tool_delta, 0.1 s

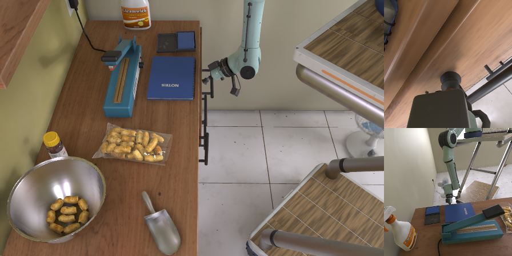R 26 914 1004, -80 61 2, 42 53 74, 40. Camera 1406, -1 76 65, 100 1 0

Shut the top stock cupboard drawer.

R507492512500500500500
